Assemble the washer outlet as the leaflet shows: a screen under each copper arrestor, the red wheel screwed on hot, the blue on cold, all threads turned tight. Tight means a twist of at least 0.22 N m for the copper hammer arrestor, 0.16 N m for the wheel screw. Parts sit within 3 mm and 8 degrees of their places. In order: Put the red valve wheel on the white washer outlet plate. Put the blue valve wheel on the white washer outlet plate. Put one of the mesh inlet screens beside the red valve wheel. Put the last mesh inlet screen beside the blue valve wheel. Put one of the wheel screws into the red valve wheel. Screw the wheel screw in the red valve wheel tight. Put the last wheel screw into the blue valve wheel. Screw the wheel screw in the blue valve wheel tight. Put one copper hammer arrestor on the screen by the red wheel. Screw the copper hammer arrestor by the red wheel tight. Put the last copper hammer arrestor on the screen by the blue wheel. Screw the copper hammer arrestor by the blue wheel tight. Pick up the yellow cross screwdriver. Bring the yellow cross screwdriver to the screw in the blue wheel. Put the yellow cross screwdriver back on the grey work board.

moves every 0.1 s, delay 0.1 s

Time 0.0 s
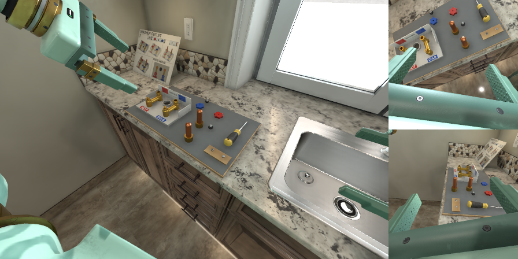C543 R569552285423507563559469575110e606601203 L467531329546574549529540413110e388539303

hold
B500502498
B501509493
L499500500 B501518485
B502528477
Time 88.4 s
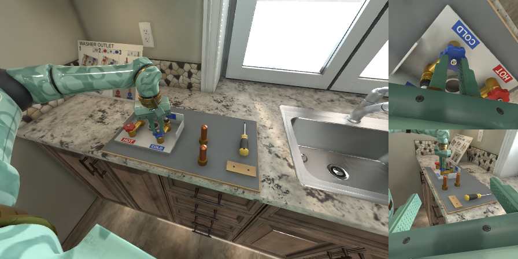C543 R594552267423508563559469575110e609596187 L468597348500600500407500464018e404536316

L500500499500440499500
L500500499500439499500
L499500499500439500500
L499500500500439500500
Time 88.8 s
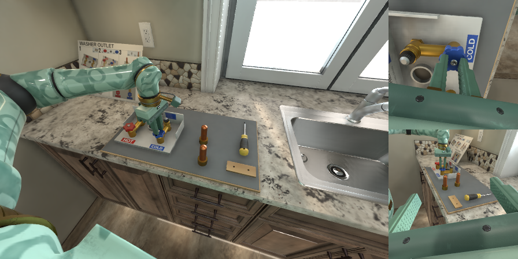C543 R594552267423508563559469575110e609596187 L468597348500600500467500406018e403539316

L500500500500439500500
L500500500500439499500
L500500499500439499500
L500500499500440500500
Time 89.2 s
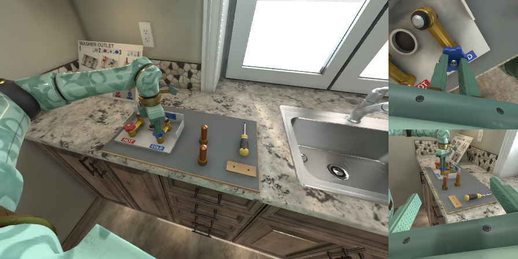C543 R594552267423508563559469575110e609596187 L468597348500600500552500414018e403543316

L500499499500440500500
L500499500500439500500
L500500500500439500500
L500500500500440500500
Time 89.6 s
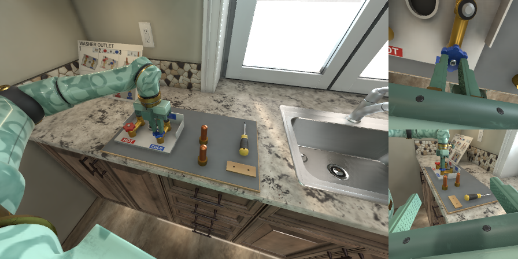C543 R594552267423508563559469575110e609596187 L468597348500600500599500484018e404546316

L500500499500440500500e501505500
L500500499500439500500
L500500499500439500500
L500500500500439500500
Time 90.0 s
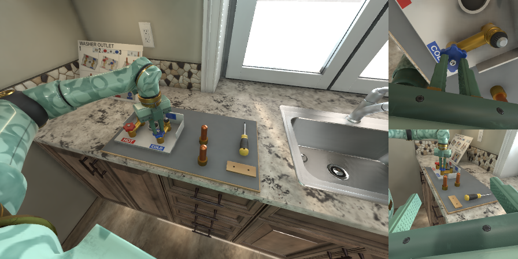C543 R594552267423508563559469575110e609596187 L468597348500600500576500565018e404549316

L500500500500440500500
L500500499500439500500
L499500499500440500500
L499499499500443500500
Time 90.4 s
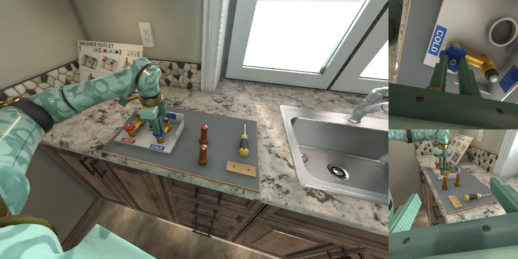C543 R594552267423508563559469575110e609596187 L468597348500600500499500600018e405553316

L500500500500464500500
L500500500500486500500
L500500500500498500500
hold
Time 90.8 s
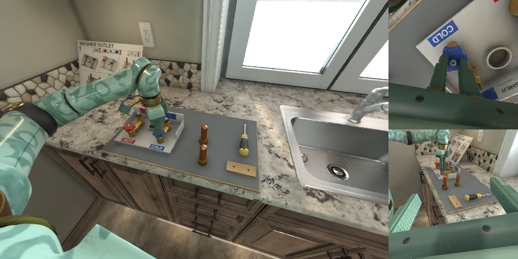C543 R594552267423508563559469575110e609596187 L468597348500600500457500590018e405556315

L500499499500504500482
L500499499500524500500
L500499500500545500500
L500499500500556500500
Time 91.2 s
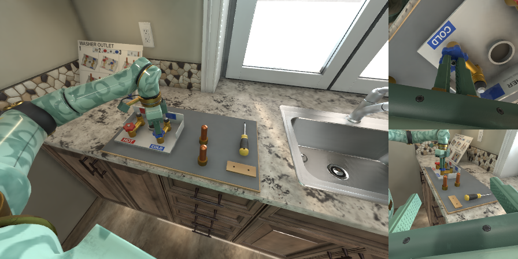C543 R594552267423508563559469575110e609596187 L468597347500600500478500598009e405555315

L500499500500559500500
L500499500500559500500
L500499500501559500500
L500499500501559500500
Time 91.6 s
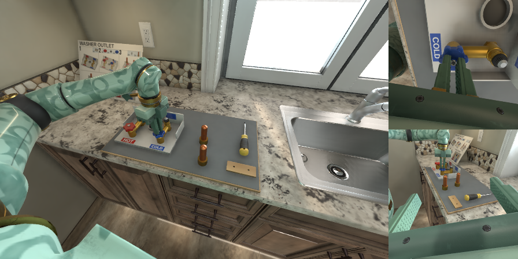C543 R594552267423508563559469575110e609596187 L468597348500600500558501582009e404551316

L500499500500559500500
L500499500500559500500
L500499500500559500500
L500499500501559500500
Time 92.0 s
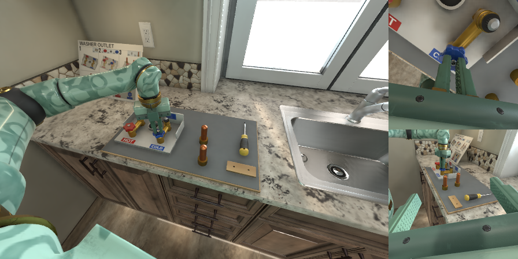C543 R594552267423508563559469575110e609596187 L468597347500600500599500511009e404547316

L500499500501559500500
L500499500501559500500
L500499500500560501500
L500498500500559501500
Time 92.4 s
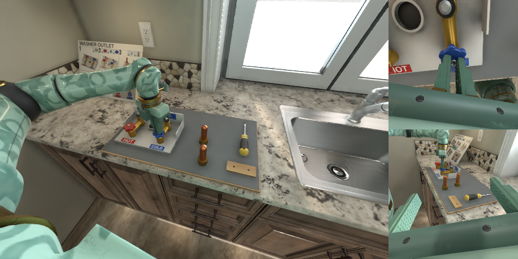C543 R594552267423508563559469575110e609596187 L468597347500600500574500433009e403544316

L500498500500559500500
L500498500500559500500
L500498500501559500500
L500498500500559500500
